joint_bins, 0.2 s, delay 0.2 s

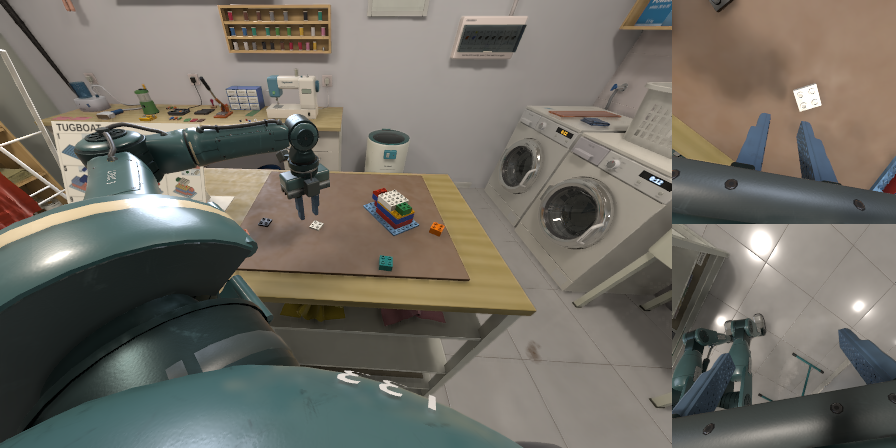R joints 29 104 -9 120 -68 101 -153, 302 -413 229, 0 0 -100, 0 -100 0, 110. L joints 86 87 -86 108 90 -90 98, 372 446 86, -1 0 -100, 97 -23 -1, 30. Torso joints 403. Base. Head 45 41. Camera 89 60 458, 53 53 -66, 71 -71 0

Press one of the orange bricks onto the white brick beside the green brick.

127 128 129 128 128 129 128 255 139 155 113 132 128 131 107 69 127 128 128 128 128 128
